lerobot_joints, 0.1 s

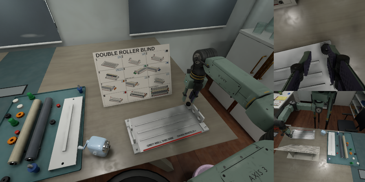R joints 73 95 -90 91 -85 90 12, 718 -257 824, 1 0 -100, 9 -100 0, 30. Torso joints 612. Base. Head 2 45. Camera 237 2 1345, 71 2 -70, 3 -100 0
{"j1.pos": 73.2, "j2.pos": 95.3, "j3.pos": -89.5, "j4.pos": 91.0, "j5.pos": -84.9, "j6.pos": 90.1, "j7.pos": 12.4, "grip.pos": 25, "t1.pos": 612.1, "forward.pos": 0.0, "left.pos": 0.0, "turn_left.pos": 0.0, "pan.pos": 1.8, "tilt.pos": 44.7}

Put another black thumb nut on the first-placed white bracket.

{"j1.pos": 72.0, "j2.pos": 97.2, "j3.pos": -87.6, "j4.pos": 96.9, "j5.pos": -82.7, "j6.pos": 91.7, "j7.pos": 13.2, "grip.pos": 34, "t1.pos": 612.1, "forward.pos": 0.0, "left.pos": 0.0, "turn_left.pos": 0.0, "pan.pos": 1.9, "tilt.pos": 44.8}
